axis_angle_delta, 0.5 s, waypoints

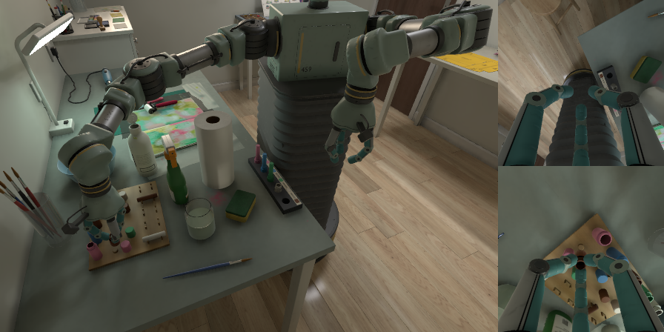R 491 -659 65, 7 -8 -99, -84 -55 -1, 12, tips 0 -15 146, 12 6 146, -12 7 146. L 485 -77 236, -1 0 -100, 30 -96 0, 28, tips 0 22 147, 19 -11 147, -19 -11 146. Base. Camera 970 -395 648, -75 14 -64, 18 98 0

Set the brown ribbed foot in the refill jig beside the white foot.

right position: 4.4 15.1 6.5; rotation: 0.00 0.07 1.00 32.0; gripper: 0.0; thumb: 0.0 0.9 -0.5; index: -1.3 -0.7 -0.7; middle: 1.1 -0.6 -0.7
left position: 0.0 1.0 3.2; rotation: -0.65 0.73 0.20 0.1; gripper: 2.8; index: -0.1 0.1 0.0; middle: 0.0 0.0 0.0
base: 0.0 0.0 0.0
